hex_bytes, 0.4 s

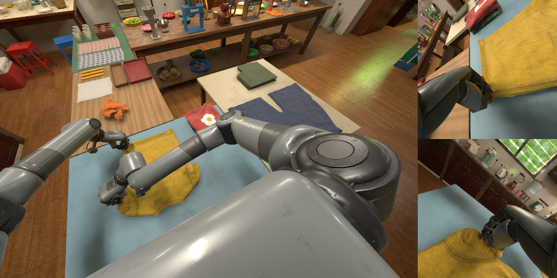R -366 608 108, -16 98 -8, -87 -18 -45, 0, tips 17 46 121, 24 57 125, 6 56 124, -13 51 121. L -462 647 373, -16 98 -9, -69 -17 -70, 0, tips 17 -45 120, 25 -58 124, 6 -57 124, -13 -53 121. Base. Camera 687, 0 83 55, 100 0 0

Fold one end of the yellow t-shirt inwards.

80275E74B7778057F0FFF8008008008007F38018007F38008037F18008157B77B27717CF7FFFFF80B7F27F7800800800800800800800800800800800800
